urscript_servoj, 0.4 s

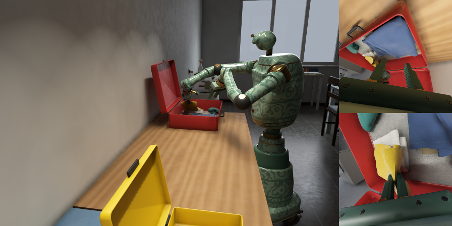R joints 95 16 -117 49 119 -114 83, 599 -315 129, -11 -58 -81, 16 79 -59, 8. L joints 65 31 -55 126 92 -104 58, 442 32 248, 34 -48 -81, 81 59 -1, 43. Torso joints 323. Base. Camera 635 1875 621, 6 -96 -26, -100 -6 -1
servoj([1.6658, 0.2868, -2.0464, 0.8550, 2.0696, -1.9833, 1.4460]) # right
rq_move(236) # right
servoj([1.1328, 0.5479, -0.9641, 2.2063, 1.6017, -1.8076, 1.0105]) # left
rq_move(155) # left
set_torso([0.323])
set_base([0.000, 0.000, 0.0000])

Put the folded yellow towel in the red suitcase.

servoj([1.6233, 0.2695, -2.0477, 0.8468, 1.9799, -1.8811, 1.4804]) # right
rq_move(242) # right
